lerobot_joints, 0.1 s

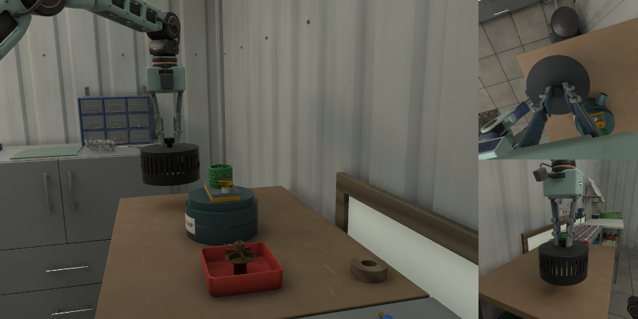R joints -34 38 16 63 -10 79 -40, 465 410 187, 0 0 -100, 100 -1 0, 24. Torso joints 278. Camera 409 -653 326, 22 96 -19, 97 -23 -2
{"j1.pos": -34.5, "j2.pos": 38.1, "j3.pos": 15.9, "j4.pos": 63.4, "j5.pos": -9.9, "j6.pos": 79.4, "j7.pos": -40.4, "grip.pos": 18, "t1.pos": 277.6}

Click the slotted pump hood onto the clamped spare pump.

{"j1.pos": -30.5, "j2.pos": 35.1, "j3.pos": 15.9, "j4.pos": 63.1, "j5.pos": -9.2, "j6.pos": 82.7, "j7.pos": -44.6, "grip.pos": 0, "t1.pos": 277.7}
